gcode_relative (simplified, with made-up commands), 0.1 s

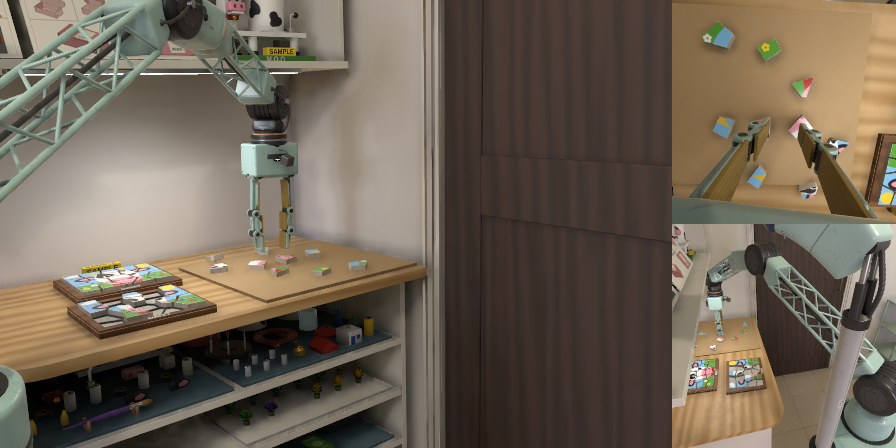R 883 524 74, -3 0 -100, -99 11 3, 57. Base. Camera -63 -883 425, 62 76 -18, 77 -64 -3

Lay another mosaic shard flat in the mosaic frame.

G91 G1 X12.5 Y1.6 Z-2.2
